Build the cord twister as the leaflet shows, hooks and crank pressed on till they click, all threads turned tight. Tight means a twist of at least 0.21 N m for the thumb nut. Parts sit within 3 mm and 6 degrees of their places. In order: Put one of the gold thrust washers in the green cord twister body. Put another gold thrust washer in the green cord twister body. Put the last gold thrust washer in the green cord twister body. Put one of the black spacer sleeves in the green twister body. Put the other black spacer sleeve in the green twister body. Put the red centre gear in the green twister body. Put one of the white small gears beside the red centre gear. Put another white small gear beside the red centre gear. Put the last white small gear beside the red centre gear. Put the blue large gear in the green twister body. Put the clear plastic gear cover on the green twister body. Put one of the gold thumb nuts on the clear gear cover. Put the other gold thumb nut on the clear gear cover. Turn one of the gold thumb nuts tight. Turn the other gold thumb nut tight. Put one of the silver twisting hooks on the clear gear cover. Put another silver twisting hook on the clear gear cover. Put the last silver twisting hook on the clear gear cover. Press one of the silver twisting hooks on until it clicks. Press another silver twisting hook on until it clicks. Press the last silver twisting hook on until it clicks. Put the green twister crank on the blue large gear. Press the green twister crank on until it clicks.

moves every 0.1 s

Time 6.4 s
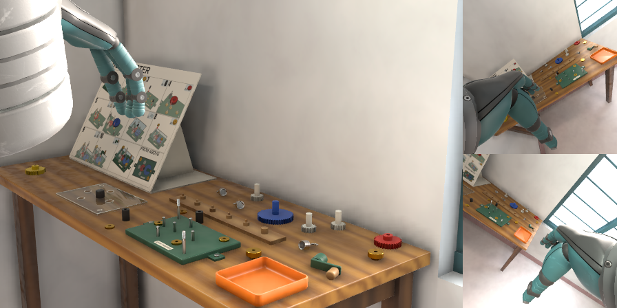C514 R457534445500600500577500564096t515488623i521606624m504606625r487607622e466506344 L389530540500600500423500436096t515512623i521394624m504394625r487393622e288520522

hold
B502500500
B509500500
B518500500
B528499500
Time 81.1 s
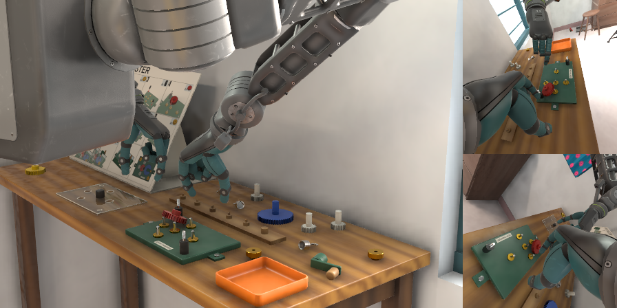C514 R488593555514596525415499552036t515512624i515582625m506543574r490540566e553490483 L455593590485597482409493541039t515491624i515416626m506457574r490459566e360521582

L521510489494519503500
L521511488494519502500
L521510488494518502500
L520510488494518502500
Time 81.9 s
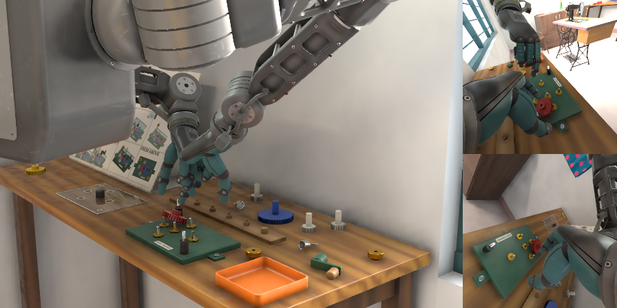C514 R488593555514596525415499552036t515512624i515582625m506543574r490540566e553490483 L471601580468592477443500582039t515491624i515416626m506457574r490459566e395530583

L513507492497512502500
L508505495498508501500
hold
hold
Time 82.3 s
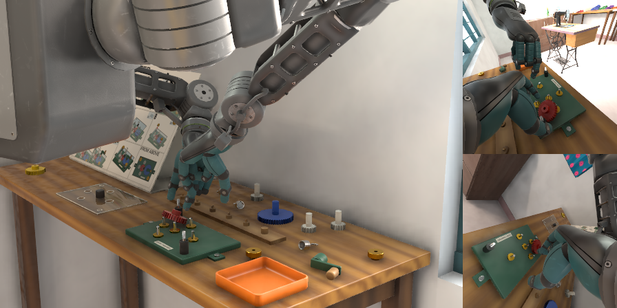C514 R488593555514596525415499552036t515512624i515582625m506543574r490540566e553490483 L474603578464591478451502587039t515491624i515416626m506457574r490459566e405532581

hold
L497507495498499500500
L495514490496499500500
L494518490496499500500
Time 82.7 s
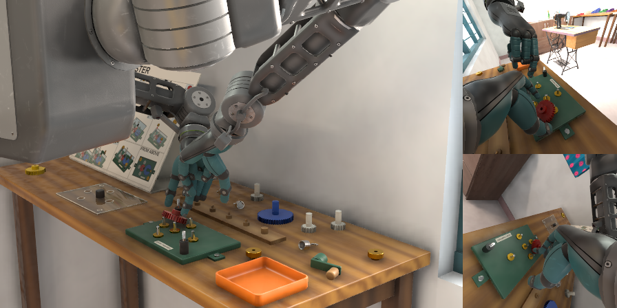C514 R488593555514596525415498552036t515512624i515582625m506543574r490540566e554490483 L473606576464590475450504587039t515491624i515416626m506457574r490459566e404534580

L497515495
L499509498
hold
hold
Lt500494500i500504500
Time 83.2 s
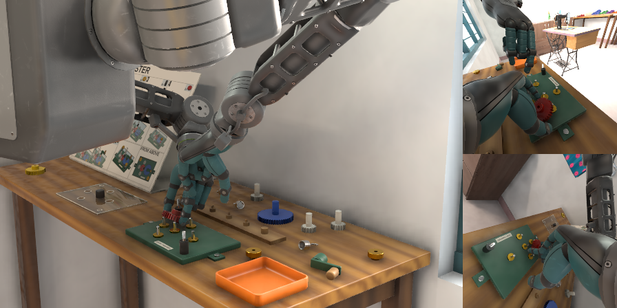C514 R488593555514596525415498552036t515512624i515582625m506543574r490540566e554490483 L472609575465590474450505586039t515491624i515416626m506457574r490459566e404536580

hold
L500500500i500504500
Lt500496500i500505500
Lt500497500i500505500
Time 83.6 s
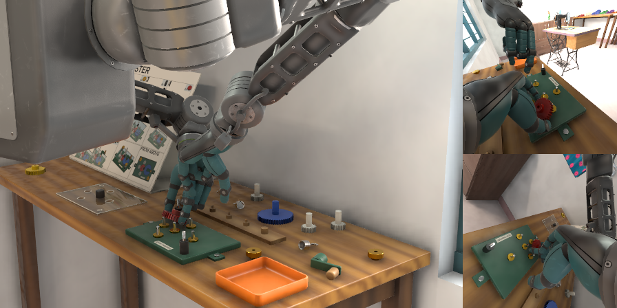C514 R488593555514596525415498552036t515512624i515582625m506543574r490540566e554490483 L472609575465590474450505586031t515485624i515421626m506457574r490459566e404536580

Lt500497500i500506500
Lt500501500i500501500
Lt501494500i501507499m500500499
Lt501486498i501514497m500500497r500500497
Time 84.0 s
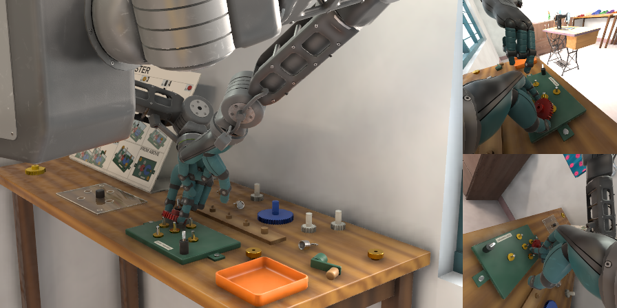C514 R488593555514596525415498552036t515512624i515582625m506543574r490540566e554490483 L472609575465590474450505586028t515483624i515425626m506457573r490459565e404536580

Lt502481497i502519496
Lm500500497
Lt501480496i502519496m500500497r500500497
Lm500500497
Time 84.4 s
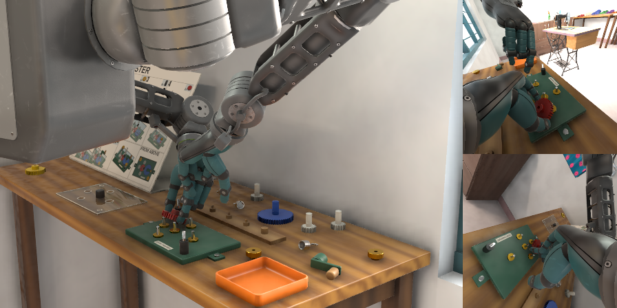C514 R488593555514596525415498552036t515512624i515582625m506543574r490540566e554490483 L472609575465590474450505586026t515482624i515426625m506457570r490459562e404536580

Lm500500497r500500497
hold
R502499499499501501500 L500498500m500500497r500499497
R510497496498503502500 L500487500
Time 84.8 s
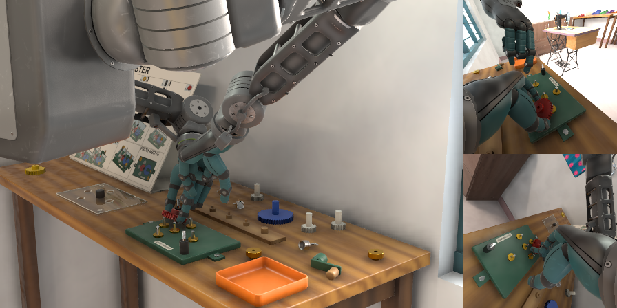C514 R489593555513596524415498553036t515512624i515582625m506543574r490540566e553490483 L472609575465590474450505586026t514482624i515426625m506456566r490459558e404536580

R518494494497505503500 L500475501m500500497r500499498
R516495495498505502500 L502468502500498499500e490483509
L503470502501496499500m500499498r500499499
L504477503505492497500
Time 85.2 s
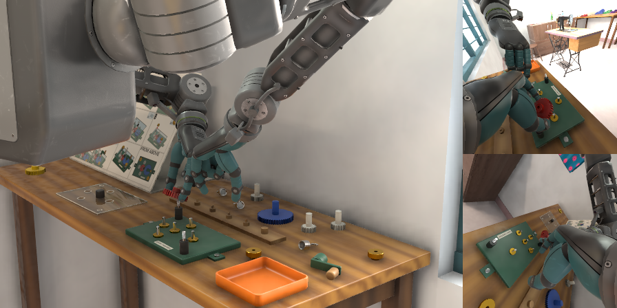C514 R494592553512597522418497557036t515512624i515582625m506543574r490540566e555486480 L473597575467591474447504584026t514482624i515426625m506456563r490458556e400531583

L505484503508487495500
R500500500 L506490503509484494500
L507493502509483494500
L506496499509483493500
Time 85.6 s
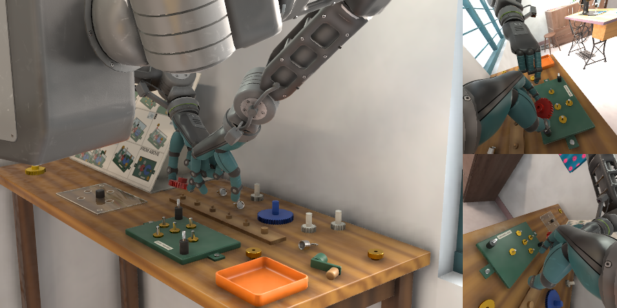C514 R494592553512597521418497557036t515512624i515582625m506543574r490540566e554486480 L476593577479596481430499571026t514482624i515426625m506455563r490457556e389527585

L503500495510482493500
L497510487510482493500e467494500
L493518480510483493500
L490522476509484493500
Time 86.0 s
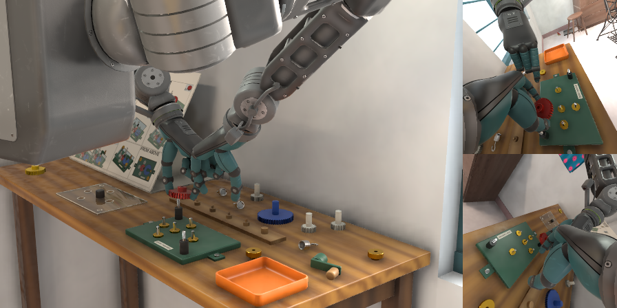C514 R494592553512597521418497557036t515512624i515582625m506543574r490540566e554486480 L475598572492599492414497551026t514482624i515426625m506455563r490457556e377525585

L490521476508484494500
L492518480507487495500
L495513485505490496500
L498507491503494497500
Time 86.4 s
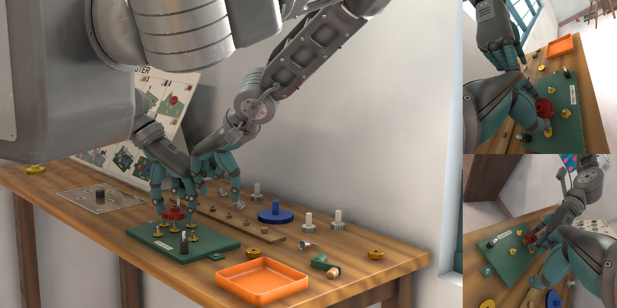C514 R494592553512597521418498557036t515512624i515582625m506543574r490540566e554486480 L473605564499600500407499536026t514482624i515426625m506455563r490457556e369525584

hold
hold
hold
L499506500501501501500
L499511500
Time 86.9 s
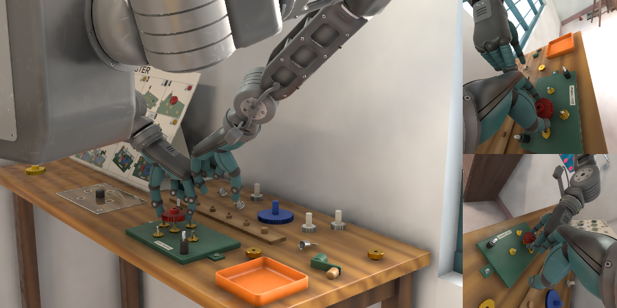C514 R494592553512597521418498557036t515512624i515582625m506543574r490540566e554486480 L473606564500600501406499535026t514482624i515426625m506455563r490457556e368526583

L500515500501500501500
L500514500
L500509501
hold
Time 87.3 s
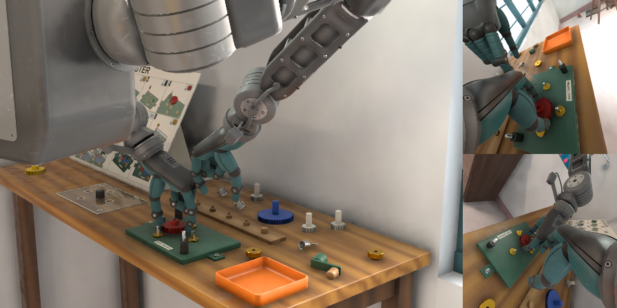C514 R494592553512597521418498557036t515512624i515582625m506543574r490540566e554486480 L473611564499600502406498535026t514482624i515426625m506455563r490457556e369528583

hold
Lt502485497i502515497
Lt500495499i500505499
Lt500501500i500499500
Lt500503500i500497500
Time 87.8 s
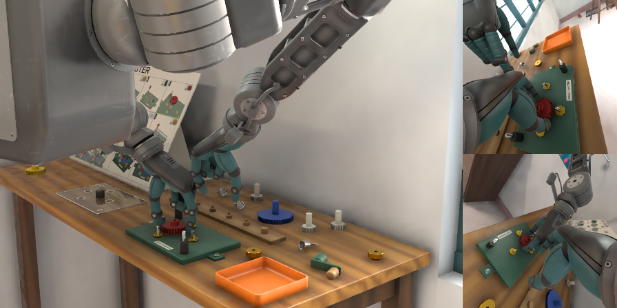C514 R494592553512597521418498557036t515512624i515582625m506543574r490540566e554486480 L473611564499600502406498535029t515483624i515424625m506455563r490457556e369528583

Lt500505500i500495500
L500500500t500506500i500494500m500501505r500501504
Lt500504500i500496500m500502507r500501505
Lm500501508r500501505
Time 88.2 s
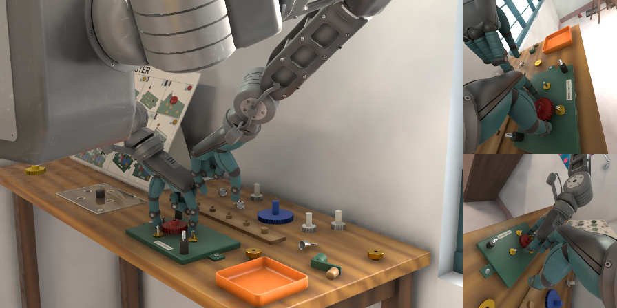C514 R494592553512597521418498557036t515512624i515582625m506543574r490540566e554486480 L473611564499600502406498535036t515489624i515418625m506457569r490458560e369528583

R502499499499500500500 L500498500m500500506r500501505
R512496496497503502500 L500488500m500499504r500501505
R521493493496506503500 L502476503500499500500t500493500i500506500m500499503e498486503
R518495494497506502500 L509468513500493500500t500488500i500512500
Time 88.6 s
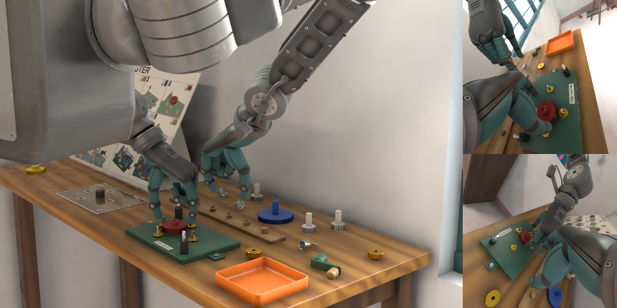C514 R498590552511598518420498560036t515512624i515582625m506543574r490540566e553480479 L473606564499600502406498535035t515488624i515419625m506456574r490460565e369526583

R508498497 L516468525500487500500t500488500i500512500
L523478536500483500500t500497500i500501500
L528488544500481500500t500496499i500505499m500500499r500500499
L532497547500481500500t500498500i500504500m500501500r501500500
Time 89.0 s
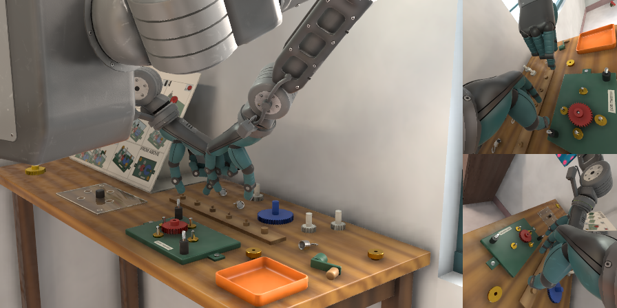C514 R500590551511598516422498562036t515512624i515582625m506543574r490540566e553479478 L483597580498600501401498510019t515477624i515430625m506456574r490460565e373522585

L532499548500481499500t500497500m500501500e527501503
L531500548500481499500t500500501i500501500r500500501e529501502
L531500549501480499500t501492498i501508498m500499499r500500499e531501501
L531501548501481500500t500498500i500501500m500499500r499500500e533504499
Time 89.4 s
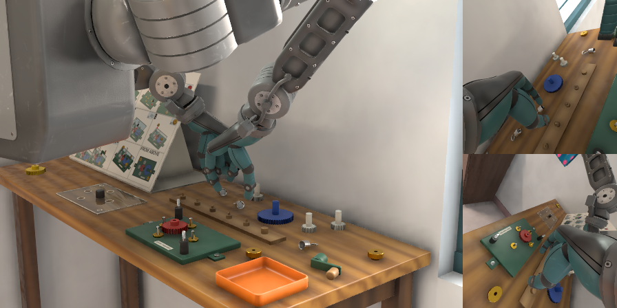C514 R500590551511598516422498562036t515512624i515582625m506543574r490540566e553479478 L495597600499600500401499483011t516472624i516436624m506457573r490460565e385523586

L532501548501481500500t500494499i500505499m500499499r500500499e536504497
L531505547501481499500t499502501i499496501m500500501r500500501e539505495
L529510544501481499500
L522516534500484499500
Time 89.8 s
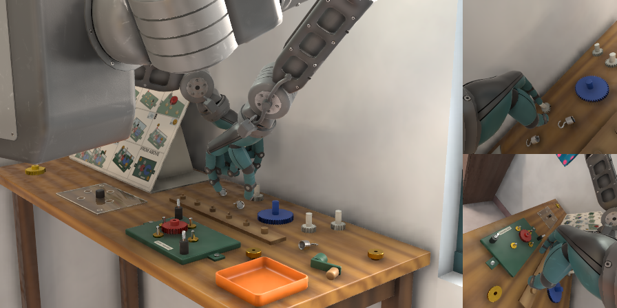C514 R500590551511598516422498562036t515512624i515582625m506543574r490540566e553479478 L507599618499600500409499458013t515473624i515433625m506456574r490460566e401525584

L515517523500488500500
L507512512501493500500t500501500
L503504505
hold
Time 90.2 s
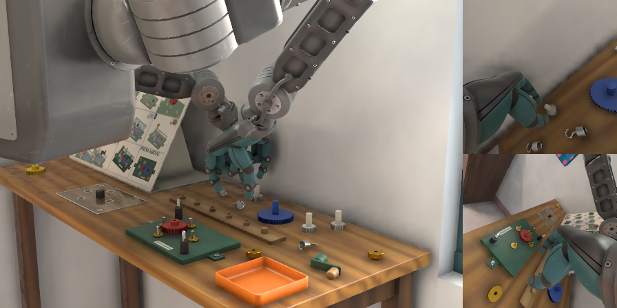C514 R500590551511598516422498562036t515512624i515582625m506543574r490540566e553479478 L510603623499600500413499450014t515473624i515433625m506456574r490460566e408528581

hold
L505507499
L509513499501501500500t500495500i500505500
L509516498
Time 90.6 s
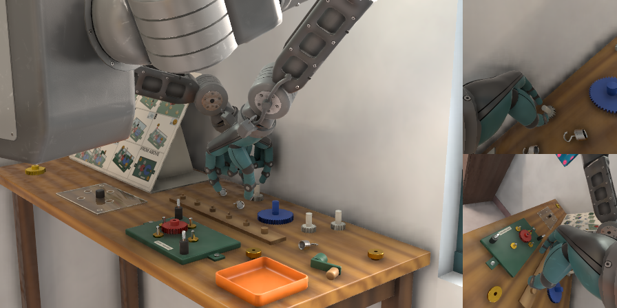C514 R500590551511598516422498562036t515512624i515582625m506543574r490540566e553479478 L512606622499600501413500451011t515471624i515435626m506456574r490460566e411530580

L505513500t500495500i500505500
L501509501t500496500i500505500
Lt500496500i500505500
Lt500496500i501506500
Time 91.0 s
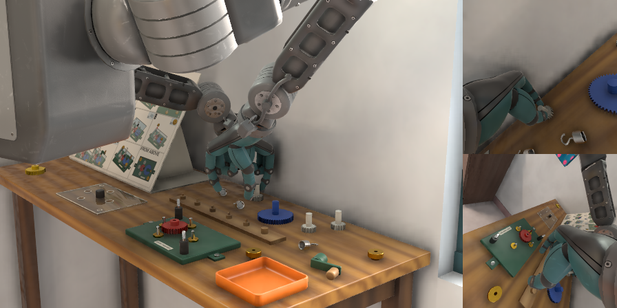C514 R500590551511598516422498562036t515512624i515582625m506543574r490540566e553479478 L513609622499600501413500451003t515466624i516441626m506456574r490460566e413532578

Lt500496500i501506500
Lt500498499i500503499
Lt501492497i501508497m500500498r500500498
Lt501487495i502512495m500500497r500500497
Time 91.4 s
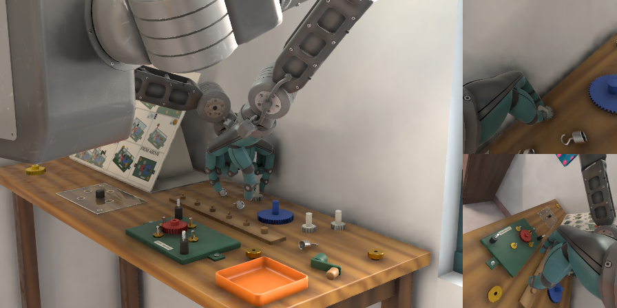C514 R500590551511598516422498562036t515512624i515582625m506543574r490540566e553479478 L513609623499600501413500451001t515465624i516443626m506456573r490460565e413532578

Lt501485495i502513495m500500497r500500497
R501499500 L500498500i502514495m500500497r500500497
R507498497499502501500 L500490500m500500497r500500497
R513496495498504502500 L500481500m500500497r500500497
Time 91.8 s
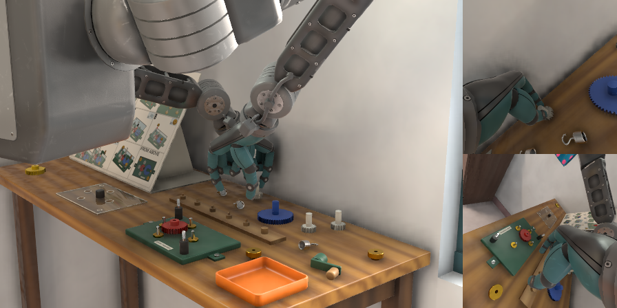C514 R502589550510598515423498564036t515512624i515582625m506543574r490540566e553478478 L513606622500600501413500451000t515465624i516443626m506456569r490459561e412531579

R514496494498505502500e501492492 L500474500t502486496m500500497r500500497e493485507
Re503498493 L500469500e492482507
R502500498499501501500e503502497 L500463500m500500497r500499497e492481508
L499461500e492481507
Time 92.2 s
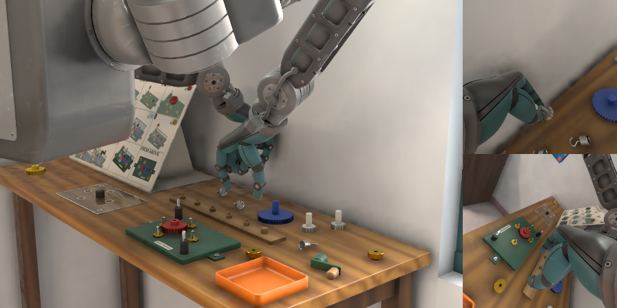C514 R504589549509599513425498566036t515512624i515582625m506543574r490540566e553476476 L513593622500600501413500451000t515464624i516443626m506456566r490459558e409525582

L495467494m500500497r500499498
L487483479
L477499464m500499498r500499499
L471510456
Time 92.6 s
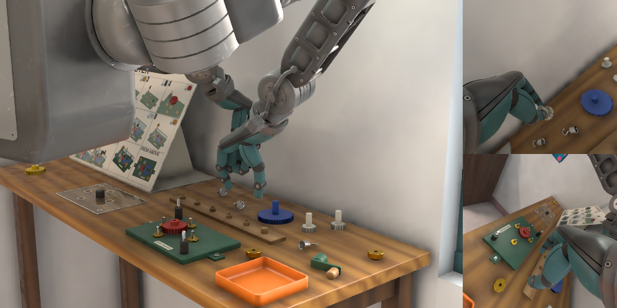C514 R504589549509599513425498566036t515512624i515582625m506543574r490540566e553476476 L507587613500600501413500451000t515464624i516443626m507455564r490458556e400520585

L469512453499500500500e464502504
Re501501499 L469513452e468502502
L470513452e471503501
L470514452e473507499
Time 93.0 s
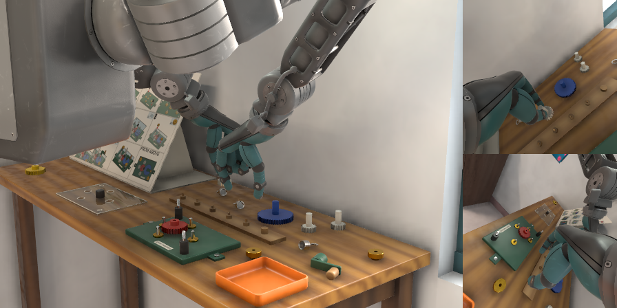C514 R504589549509599513425498566036t515512624i515582625m506543574r490540566e553476476 L494593593500600501413500451000t515464624i516443626m507455563r490457556e387521586

L470513452e474508498
L470513453e477508497
L473512457
L478509465
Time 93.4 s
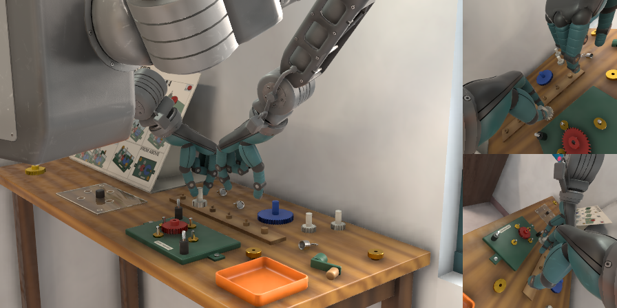C514 R504589549509599513425498566036t515512624i515582625m506543574r490540566e553475476 L483598575500600501413500451000t515464624i516443626m507455563r490457556e377525585

L485506476
L492503488
hold
hold
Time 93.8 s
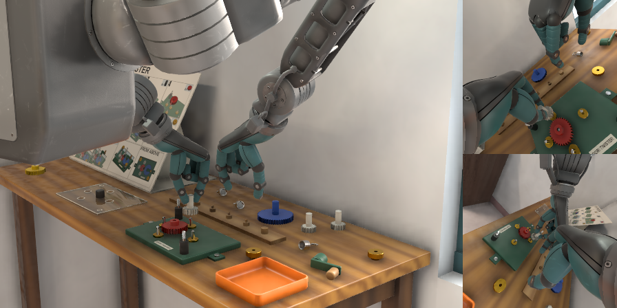C514 R504589549509599513425498566036t515512624i515582625m506543574r490540566e553475476 L480599570500600501413500451000t515464624i516443626m507455563r490457556e374527584

hold
hold
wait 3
R501500500 L499503500500500498500
L499505499501500497500
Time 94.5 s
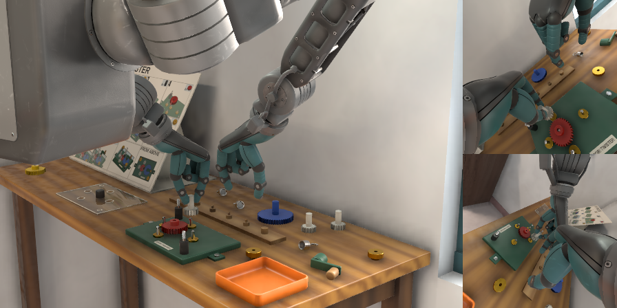C514 R505589549509599513425498566036t515512624i515582625m506543574r490540566e553475476 L480599570500600501413501451000t515464624i516443626m507455563r490457556e374527584

L498509499501500497500
R500500500 L500511500
L500513501
L500511500
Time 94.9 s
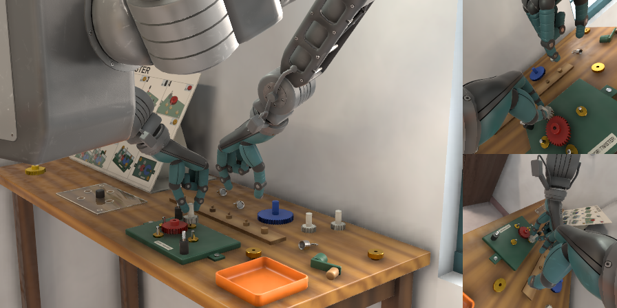C514 R505589549509599513425498566036t515512624i515582625m506543574r490540566e552475476 L480604570503600502413503451000t515464624i516443626m507455563r490457556e373530583

L500507500
hold
L500501500
hold
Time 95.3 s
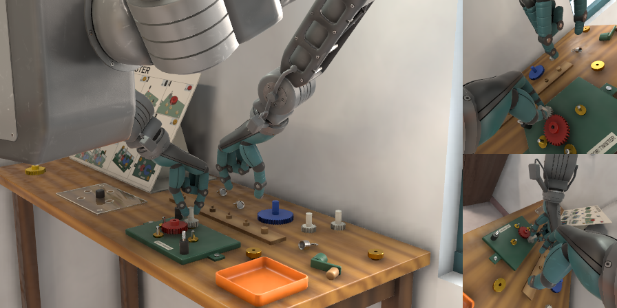C514 R505589549509599513425498566036t515512624i515582625m506543574r490540566e552475476 L480605570503600502413503451000t515464624i516443626m507455563r490457556e373531583

Lt502490497i502511496
Lt501497499i501504499
Lt500501500i500499500
Lt500503500i500497500
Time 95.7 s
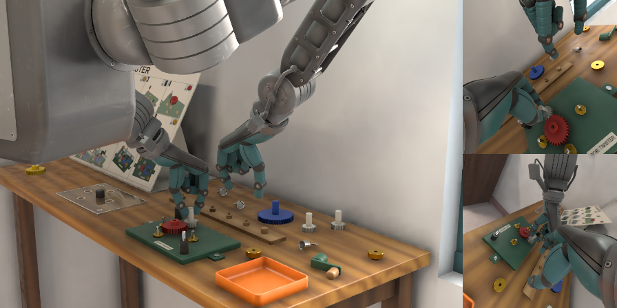C514 R505589549509599513425498566036t515512624i515582625m506543574r490540566e552475476 L480605570503600502413503451003t515466624i516442626m507455563r490457556e373531583

Lt500505500i499495500
L500500500t500508500i499491500m500502503r500501504
Lt500505500i499494500m500501504r500501505
Lt500502500m500501508r500501506
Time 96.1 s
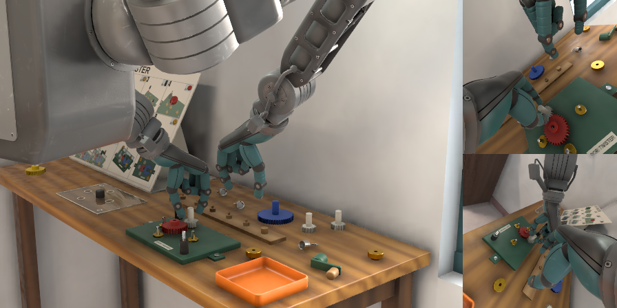C514 R505589549509599513425498566036t515512624i515582625m506543574r490540566e552475476 L480605570503600502413503451013t515473624i515434626m507456567r490459560e373531583

Lr500501505
Lm500499504r500501505
R501500501500501500500t500507500i500494500 L500498500m500500502
R508503506499504501500t500513500i500488500 L499488500m500500502
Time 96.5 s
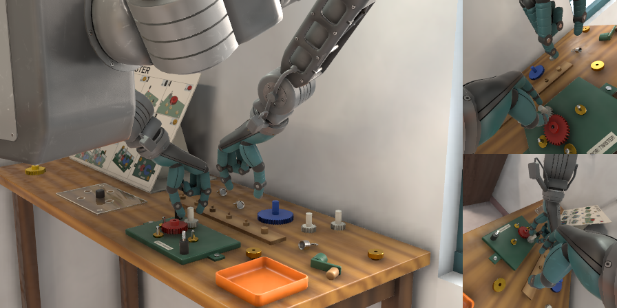C514 R505589549509599513426498567031t515515624i515578625m506543574r490540566e553475476 L480605570503600502413503451012t515472624i515434626m507456572r490460566e373531583

R516506511499509502500i500488500 L496478503e494485503
R524510517498514503500t500501500i500499500 L485476512500502500500m500500502
R531513520497517504500t500506499i501494499m500500499r500500499 L473479521499504501500
R532514523497518504500t500502500i500496500m500501500r500500501e506520502 L463483527499505501500
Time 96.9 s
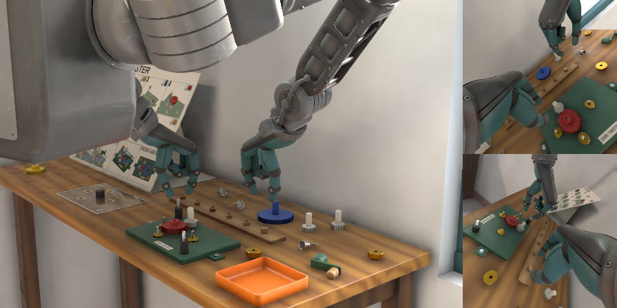C514 R515593556506599508441497581018t515524624i516569625m506543574r490540565e555481476 L472596576502600501411503454012t515472624i515434626m507457574r490460566e366524583

R532514524497519503500e513531494 L459484530500506501500
R534514523497520503500t500501500m500500501r500500501e515538491 L459485530500506501500
R535514522498519503500t501510498i501491498m500500498r500501498e512537492 L459485531500506501500
R534514522498519503500t500502500i500497500m500499500r500500499e508536496 L459485532499506501500
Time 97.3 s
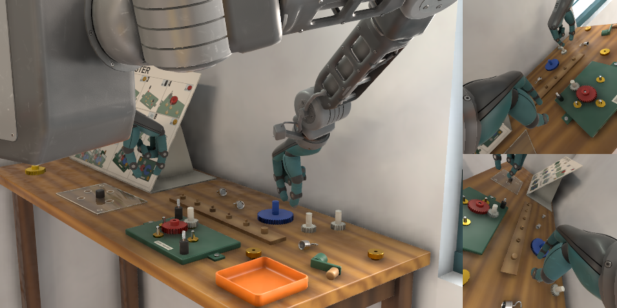C514 R528599565503600502465499594009t516530623i516563624m506544573r490540565e560495474 L455589588502600501408502462012t515472624i515434626m507457574r490460566e348515578

R532514521498518503500t500507499i501492498m500500498r500500498e503529501 L458485532499506501500
R526511518498515503500t499496501i499505501m500500501r500500501 L459486531500506501500
R519507513499511502500 L461486529500506501500
R510504507m500500502 L469488524500505501500
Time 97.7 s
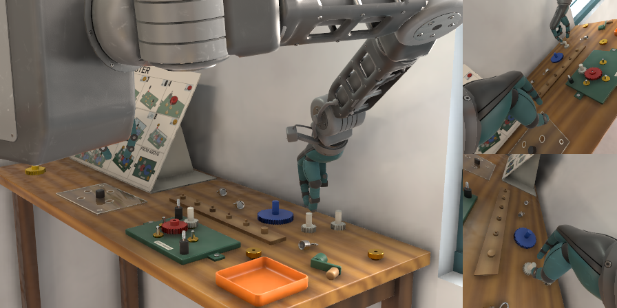C514 R537603571500600499482501598011t515528624i516565625m506543573r490540566e560503475 L441584599501600501405501469012t515472624i515434626m507457574r490460566e334511569

R504502503500502500500 L477491517500504501500
L488496509
L495498504
hold
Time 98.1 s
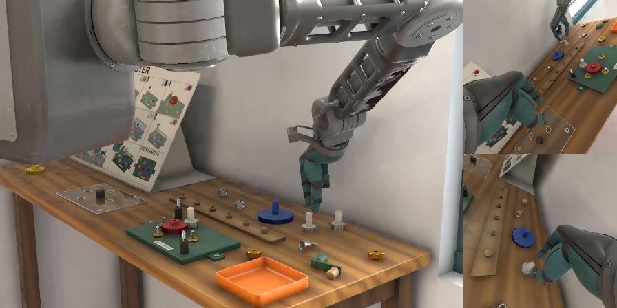C514 R538604571499600499484501599014t515527624i515567625m506543575r490540566e560504476 L434582604500600500404500472012t515472624i515434626m507457574r490460566e331510566

hold
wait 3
R499500500
hold
hold
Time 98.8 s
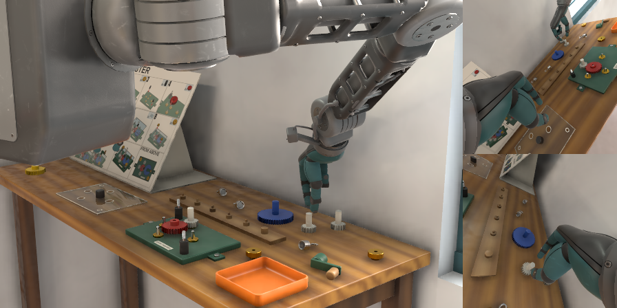C514 R538604571500600499484501599014t515527624i515567625m506543575r490540566e560504476 L434582604500600500404500472012t515472624i515434626m507457574r490460566e331510566

hold
R499507499
R498513499t500505500i500495500
R498516498
R499513499i500495500
